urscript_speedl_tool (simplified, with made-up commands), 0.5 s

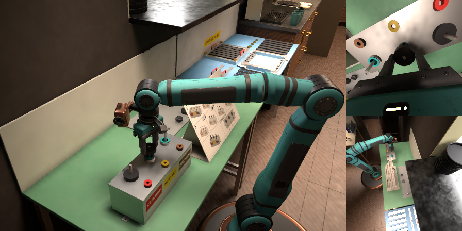R -70 684 835, 0 100 0, -64 0 -77, 52. Base. Camera 1666, 2 54 84, 100 -3 0

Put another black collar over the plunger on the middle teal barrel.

speedl(in_tool([0.001, 0.000, 0.054, 0.00, 0.00, 0.00]), a=5)
rq_move(156)
set_base([0.000, 0.000, 0.000])
